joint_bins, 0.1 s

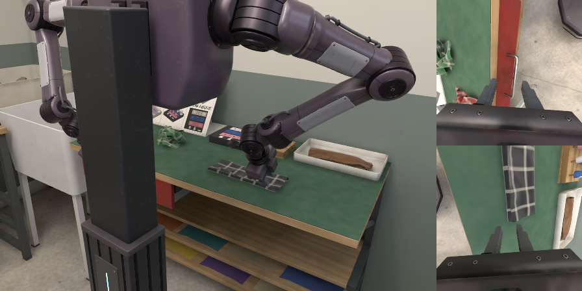R joints 65 44 -132 121 8 -68 19, 355 -124 891, 59 3 -81, 81 4 59, 27. L joints 31 88 -135 113 52 -20 -15, 169 411 858, 56 4 -83, -83 -5 -56, 47. Torso joints 874. Base. Camera -546 -568 1404, 76 53 -38, 58 -81 2

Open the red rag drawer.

128 128 128 128 128 128 128 62 121 128 134 127 129 129 128 117 128 128 128 128
